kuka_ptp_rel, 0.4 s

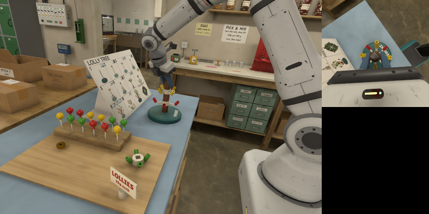R joints 24 29 97 -35 62 -66, 507 -326 170, -24 -44 -86, -87 49 -1, 29. Torso joints 527. Base. Camera 322 466 421, 23 -88 -42, -95 -29 8

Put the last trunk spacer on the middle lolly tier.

PTP_REL {A1 -0.03, A2 -0.08, A3 0.16, A4 -0.11, A5 -0.10, A6 0.22}
GRIP(41.7)
